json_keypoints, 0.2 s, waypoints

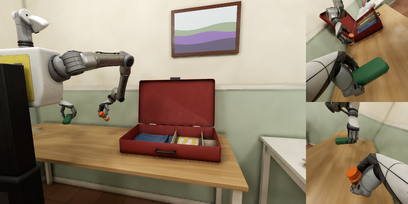R 590 -120 204, -24 8 -97, 27 96 1, 33, tips 14 24 134, 25 71 135, 6 74 135, -11 74 131. L 527 157 204, 8 3 -100, -38 93 0, 49, tips 13 -16 134, 25 -82 135, 7 -82 135, -11 -82 131. Base. Camera -695 -781 509, 98 17 -14, 17 -99 -2
{"right": {"points": [618.4, -129.7, 320.0, 582.9, -145.5, 203.5, 597.1, -94.6, 204.2], "thumb": [14.1, 23.7, 134.1], "index": [25.0, 71.1, 135.0], "middle": [6.3, 74.4, 135.4], "ring": [-10.9, 73.9, 131.4]}, "left": {"points": [516.7, 153.3, 323.5, 513.6, 189.3, 203.9, 539.7, 124.9, 204.1], "thumb": [12.9, -16.1, 134.0], "index": [24.8, -81.7, 135.3], "middle": [6.8, -81.8, 135.5], "ring": [-11.4, -81.9, 131.2]}, "base": [0.0, 0.0, 0.000]}

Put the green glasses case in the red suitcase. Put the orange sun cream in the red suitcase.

{"right": {"points": [604.5, -131.2, 321.4, 576.5, -143.9, 203.9, 582.1, -106.4, 204.6], "thumb": [12.2, 49.7, 127.0], "index": [23.6, 59.4, 131.8], "middle": [5.8, 65.7, 132.4], "ring": [-10.5, 69.0, 130.2]}, "left": {"points": [517.9, 153.5, 326.4, 518.5, 183.4, 207.0, 539.6, 132.8, 207.1], "thumb": [15.0, -43.3, 128.9], "index": [23.7, -67.1, 132.4], "middle": [6.6, -72.3, 133.3], "ring": [-11.4, -78.6, 130.6]}}
